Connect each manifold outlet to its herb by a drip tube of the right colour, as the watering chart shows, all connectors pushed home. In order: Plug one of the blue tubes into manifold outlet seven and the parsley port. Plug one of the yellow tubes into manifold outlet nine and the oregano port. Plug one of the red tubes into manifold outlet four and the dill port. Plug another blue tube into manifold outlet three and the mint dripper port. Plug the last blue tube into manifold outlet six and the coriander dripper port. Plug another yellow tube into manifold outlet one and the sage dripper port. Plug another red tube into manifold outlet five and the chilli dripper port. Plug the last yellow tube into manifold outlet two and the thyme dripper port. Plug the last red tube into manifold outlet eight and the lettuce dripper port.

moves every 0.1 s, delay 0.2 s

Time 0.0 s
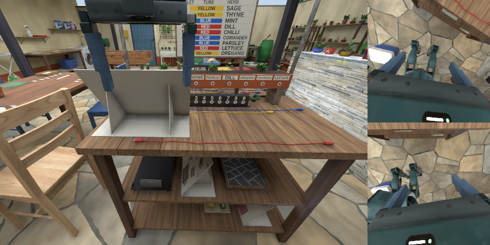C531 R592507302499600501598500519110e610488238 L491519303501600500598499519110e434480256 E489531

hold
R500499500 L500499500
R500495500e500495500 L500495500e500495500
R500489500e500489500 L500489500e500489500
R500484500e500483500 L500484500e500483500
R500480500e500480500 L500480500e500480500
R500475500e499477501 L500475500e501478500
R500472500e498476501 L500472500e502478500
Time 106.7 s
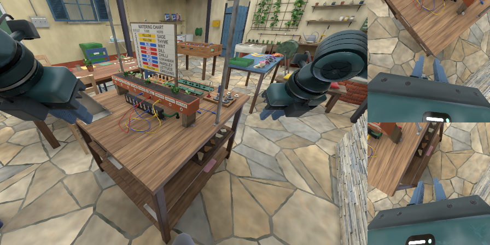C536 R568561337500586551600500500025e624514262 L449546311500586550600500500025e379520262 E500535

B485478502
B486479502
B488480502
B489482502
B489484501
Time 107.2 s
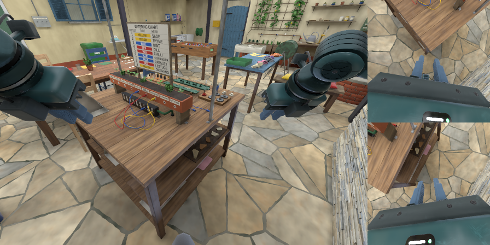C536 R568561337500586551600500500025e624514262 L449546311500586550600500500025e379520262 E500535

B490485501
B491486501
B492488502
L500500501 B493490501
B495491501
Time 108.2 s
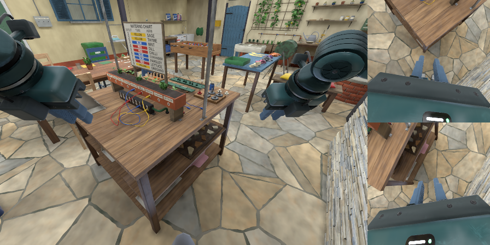C536 R568561337500586551600500500025e625513261 L449546311500586550600500500025e380520261 E500535

hold
hold
B502498502
B505495504
B509491507
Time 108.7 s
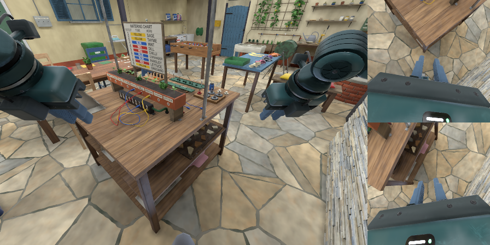C536 R568561337500586551600500500025e625514261 L449546311500586550600500500025e380520261 E500535

B513488509
B516485511
B519483513
B522480516
B525478518
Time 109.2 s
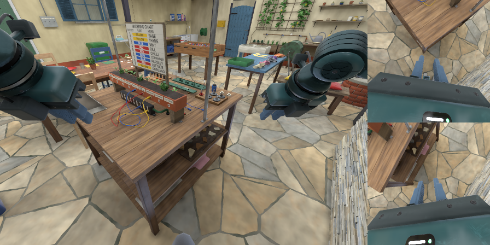C536 R568561337500586551600500499025e624514260 L449546311500586550600500500025e380520261 E500535

B528475520
B531473522
B534471524
B536469525
B538467526
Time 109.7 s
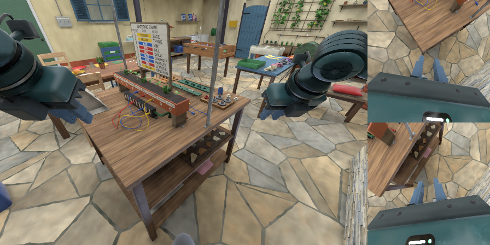C536 R568561337500586551600500499025e624514258 L449546311500586550600500500025e379520261 E500535

B540465528
B541464529
B542463530
B544462531
B546461532
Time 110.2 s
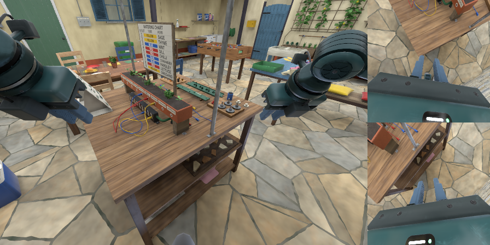C536 R568561337500586551600500499025e623513258 L449546311500586550600500500025e379520260 E500535

B546460532
B546460533
B546460533
B546460533
B546461532
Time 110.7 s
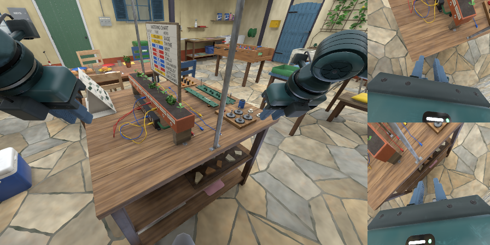C536 R568561337500586551600500499025e623513257 L449546311500586550600500500025e379520261 E500535

B546461531
B545461531
B543462531
B541464530
B540465528
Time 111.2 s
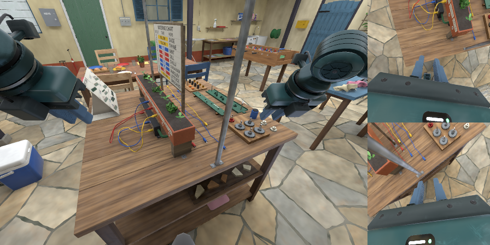C536 R568561337500586551600500499025e623513257 L449546311500586550600500500025e379520260 E500535

B538467527
B536469525
B534471524
B532472522
B528475520
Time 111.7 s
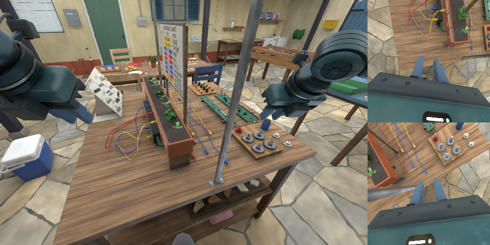C536 R568561337500586551600500500025e624513258 L449546311500586550600500500025e379520260 E500535

B525477518
B523480516
B520482514
B516485512
B513488510
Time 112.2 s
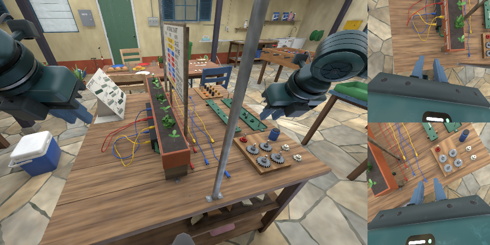C536 R568561337500586551600500500025e624513259 L449546311500586550600500500025e379520261 E500535

B510492507
B506495504
B503497502
hold
hold
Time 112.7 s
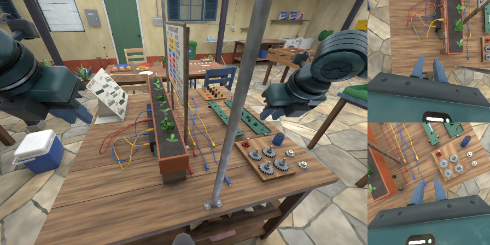C536 R568561337500586551600500500025e625513261 L449546311500586550600500500025e380520261 E500535

hold
hold
B499499501
B494494506
B486485514
B478477523
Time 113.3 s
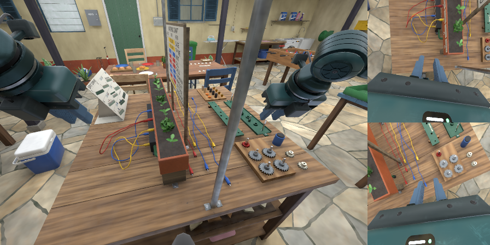C536 R568561337500586551600500500025e625513261 L449546311500586550600500500025e380520261 E500535

B472471529
B469468531
B469467531
B472471529
B477476524
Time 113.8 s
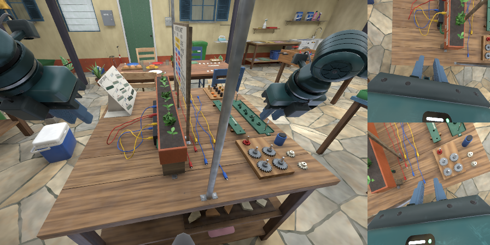C536 R568561337500586551600500499025e625513261 L449546311501586550600500500025e380520261 E500535

B484484516
B494493507
B506496504
B521492507
B534484513
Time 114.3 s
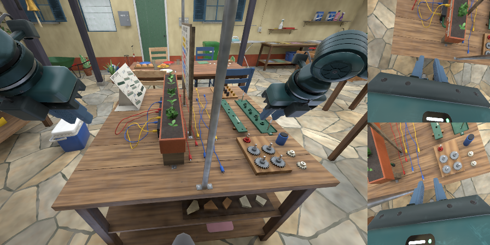C535 R568561337500586551600500500025e625514262 L449545311500586551600500500025e380520262 E500535

B545478518
B550475520
B550475520
B544478517
B533484513
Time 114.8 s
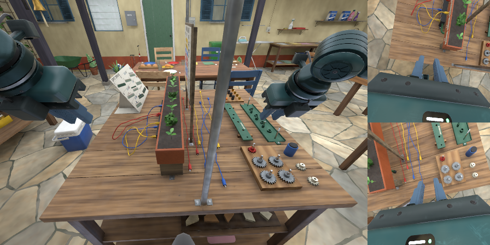C536 R568561337500586551600500499025e625514261 L449546311500586550600500500025e380520261 E500535

B518491507
hold
hold
hold
hold
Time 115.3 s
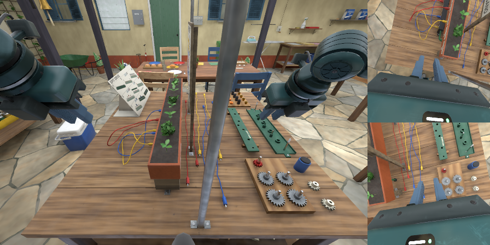C536 R568561337500586551600500500025e625513260 L449546311500587550600500500025e380519261 E500535

hold
hold
hold
R498502500500497500503
R496505501499492499500
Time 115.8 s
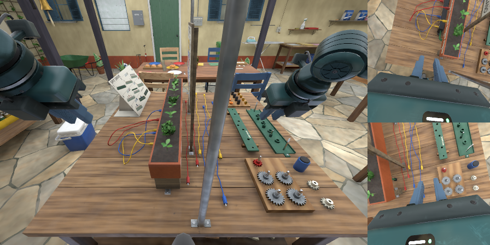C536 R568561337500586551600500500025e625513261 L449546311500586550600500500025e380520261 E500535

R493509502499486499500
R490512502499481499500
R487516502498475498500
R485518502497471497500
R484519503497470498500e498507509
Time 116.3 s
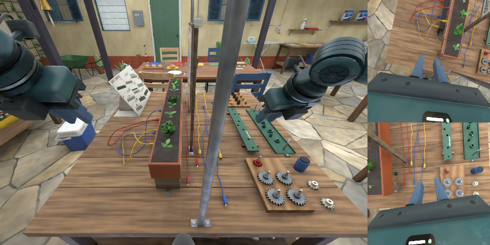C536 R565564338492587549598499518028e626516262 L449546311500586550600500500025e380520261 E500535

R484519502498469498500e497506510
R485519501498469498500
R486518501498469498500
R486519502498469498500
R486519501498469497500
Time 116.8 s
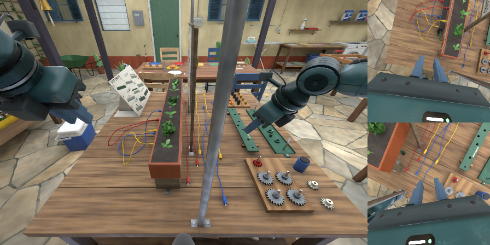C536 R557574339473589536576496565028e625520267 L449546311500586550600500500025e380520261 E500535

R486519500498470497500
R486518501498470498500e486507521
R487519501498469498500e484507522
R487519501498469498500e482508523
R487520500498469498500
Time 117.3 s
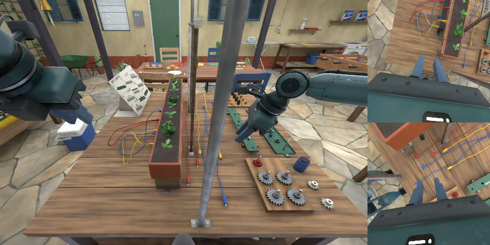C536 R550584339463592514530497595028e620525276 L449546311500586550600500500025e380520261 E500535

R487522501498469499500
R486524501498470501500
R486525501497470502500
R486526501497470503500e473517522
R485527502498469504500
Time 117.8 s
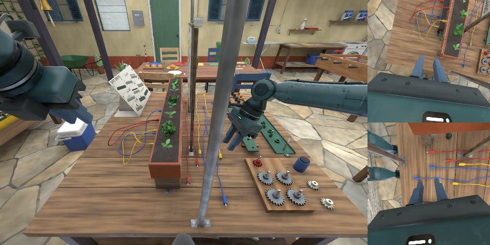C536 R543595340464593490476501597028e610532289 L449546311500586550600500500025e380520261 E500535

R486527502498470504500
R486527502497470504500
R487527502497470503500
R487528502498470503500e459521515
R489529502498474503500e460519511
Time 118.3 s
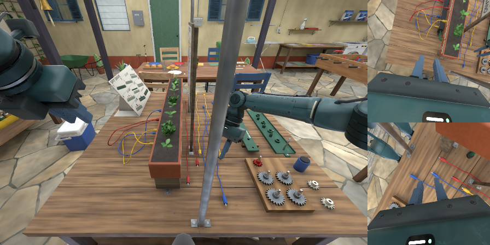C536 R535608341470589466429503570028e594543300 L449545311500586550600500500025e380519261 E500535

R492530502498479503500
R495533502499485502500
R497536501500491501500
R498533501500496500500
R499528500
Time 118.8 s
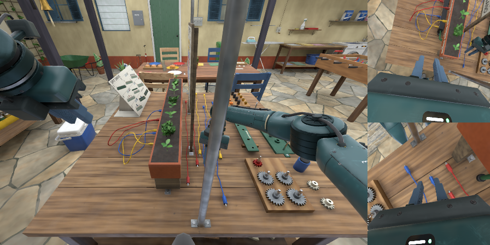C536 R530624342483586453406500534028e574555305 L449546311500586550600500500025e380520261 E500535

R500521500
R500514500501500500500
R500507501
hold
hold
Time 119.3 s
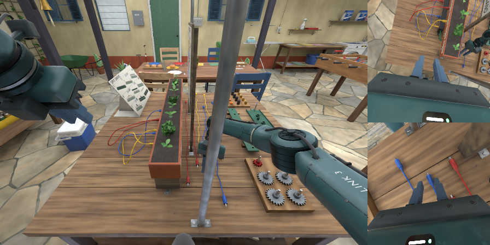C536 R530637342485586452405500531028e567564304 L449546311500586550600500500025e380520261 E500535

hold
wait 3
R497506496500499500500
R495511493
R496514494
R499511497
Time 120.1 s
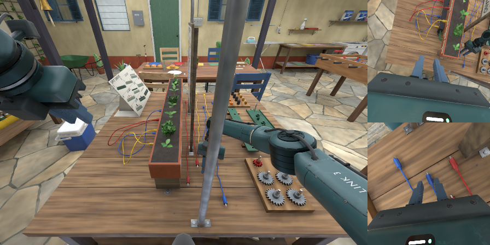C536 R529639342485587452405500530028e567564304 L449546311500586550600500500025e380520261 E500535

R500509499
R500507500
hold
hold
hold
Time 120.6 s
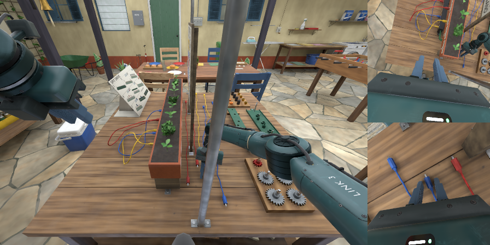C536 R528644340485587452405500530028e565568303 L449546311500586550600500500025e380520261 E500535

R500500501500500500472
hold
hold
hold
hold
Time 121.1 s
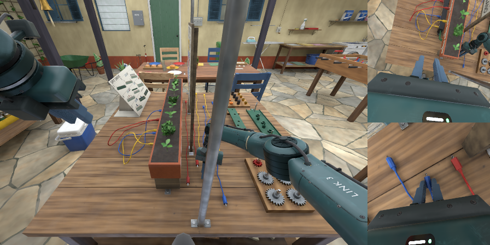C536 R528645340485587452405500530014e564568303 L449546311500586550600500500025e380520261 E500535

hold
hold
hold
R501495500
R501489500e507489503
R502481501
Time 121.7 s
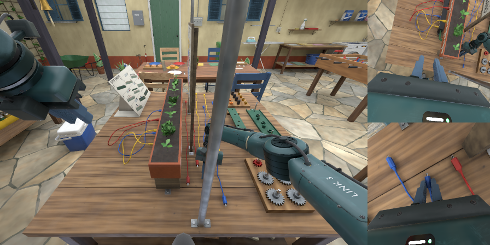C536 R528644340485587452405500530013e564568303 L449546311500586550600500500025e380520261 E500535

R503474502500501500500
R505464503500506501500
R506457504500512501500
R507451505500520500500e536470499
R506449506499527500500e539467493
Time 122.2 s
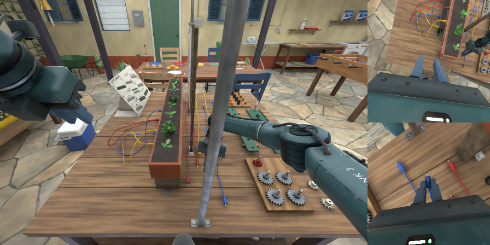C536 R530631341482587454406500535013e572560305 L449546311500586550600500500025e380520261 E500535

R507447507499533500500e542468489
R508446508500536500500e542469485
R508445508500537501500e541469481
R508443508500536502500e537470479
R508442509499536503500e533473477
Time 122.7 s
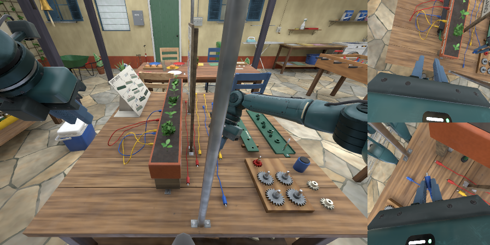C536 R534604345461587469438499578013e593544300 L449546311500586550600500499025e380520261 E500535

R508439510499536505500e530474476
R509439510500535506500e528474473
R509437510500535507500e524475473
R509436510500535508500e521477473
R509436510501534509500e517476474
